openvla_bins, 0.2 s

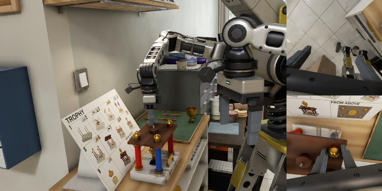R 32 104 1053, 7 97 25, 3 -26 97, 33. L 210 73 579, 6 97 25, -18 -24 96, 110. Base. Camera 535, -6 -97 -25

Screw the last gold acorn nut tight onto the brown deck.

128 128 128 123 51 108 78 128 128 128 128 128 128 255 128 128 128
